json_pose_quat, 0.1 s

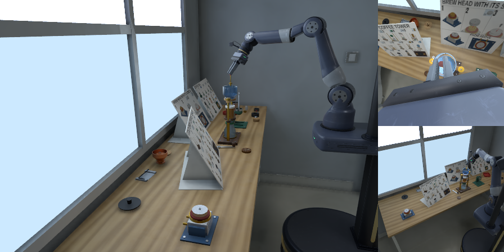R 639 -94 1198, 50 29 -81, 50 -86 0, 12. Base. Camera 384 1560 1420, 29 -91 -31, -96 -29 -4
{"arm": {"position": [0.639, -0.094, 1.198], "rotation": [0.080, -0.919, -0.248, -0.295], "gripper": 0.012}, "base": [0.000, 0.000, 0.000]}

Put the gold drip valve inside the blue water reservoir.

{"arm": {"position": [0.640, -0.090, 1.171], "gripper": 0.000}}
